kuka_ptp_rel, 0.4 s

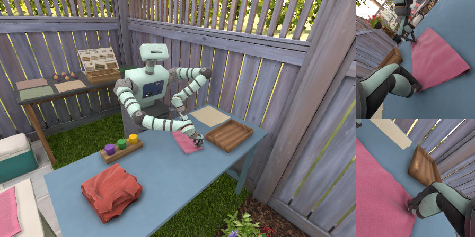R joints 83 28 -56 57 107 -69 -16, 653 -5 20, 0 0 -100, 32 95 0, 0, tips 14 32 104, 18 40 105, 3 37 105. L joints 119 41 -117 134 69 -88 161, 427 74 19, 0 0 -100, -100 -4 0, 0, tips 9 -45 100, 15 -40 103, 2 -47 106. Torso joints 141. Base. Camera 1219 -703 775, -63 57 -53, 65 76 4

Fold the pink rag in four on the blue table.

R: PTP_REL {A1 0.69, A2 -1.38, A3 0.07, A4 -2.12, A5 0.05, A6 0.00, A7 -0.71}
R: GRIP(14.2)
R: SET_thumb({thumb_x -2.7, thumb_y -31.6, thumb_z 10.9})
R: SET_index({index_x 2.6, index_y 32.5, index_z 9.3})
R: SET_middle({middle_x -1.2, middle_y 25.3, middle_z 4.6})
L: PTP_REL {A1 1.07, A2 0.20, A3 -0.71, A4 0.86, A5 -0.04, A6 0.42, A7 0.57}
L: GRIP(12.3)
L: SET_thumb({thumb_x -2.5, thumb_y 31.5, thumb_z 10.6})
L: SET_index({index_x 1.0, index_y -22.1, index_z 6.6})
L: SET_middle({middle_x -0.5, middle_y -18.4, middle_z 4.5})
